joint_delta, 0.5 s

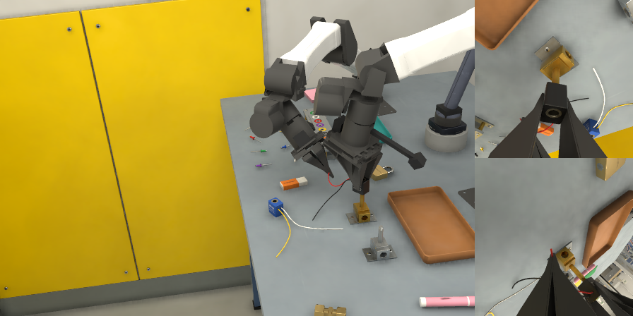R joints 42 58 41 74 45 -32, 351 101 900, -40 58 -71, -85 5 53, 0. L joints 18 0 111 59 79 -44, 329 214 939, 11 -23 -97, 89 46 -1, 22. Camera 773 1131 1607, -17 -84 -51, -97 25 -8

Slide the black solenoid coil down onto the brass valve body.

L501501519479501499490
